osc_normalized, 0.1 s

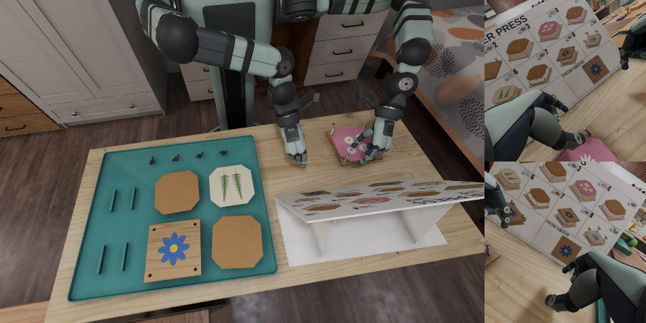R 468 172 70, 2 32 -95, 100 -8 0, 30, tips 12 10 105, 13 68 106, 5 37 62, -9 34 55. L 479 335 71, -1 -36 -93, -100 7 -2, 30, tips 12 -10 105, 12 -68 106, 5 -36 62, -9 -34 55. Base. Camera 796 -21 619, -52 2 -85, 11 99 -4

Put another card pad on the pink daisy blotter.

[0.026, -0.094, -0.005, 0.015, 0.001, 0.001, 0.24, 0.000, 0.000, 0.000, 0.000, 0.000, 0.000, 0.000, 0.000, 0.000, 0.000, 0.000, 0.000, 0.022, -0.098, -0.003, 0.034, 0.001, 0.000, 0.27, 0.000, 0.000, 0.000, 0.000, 0.000, 0.000, 0.000, 0.000, 0.000, 0.000, 0.000, 0.000, 0.000, 0.000, 0.000]
